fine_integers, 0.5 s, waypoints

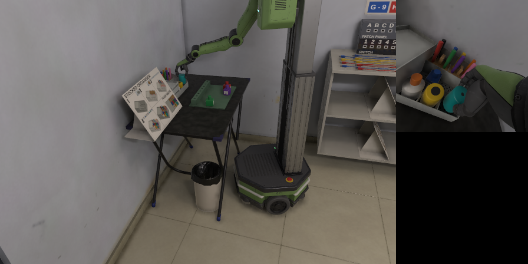R 588 -397 798, 7 -5 -100, 87 -48 8, 43, tips 16 18 124, 24 75 125, 6 75 125, -11 44 55. Base. Camera 497 1716 1628, 0 -85 -53, -100 4 -6
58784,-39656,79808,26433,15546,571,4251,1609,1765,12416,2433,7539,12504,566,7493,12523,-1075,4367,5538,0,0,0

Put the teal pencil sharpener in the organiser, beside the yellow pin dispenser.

58778,-39708,78958,26368,15662,577,2753,1817,3955,11915,2297,6344,12294,548,6509,12282,-1078,4374,5539,-3,-1,-1
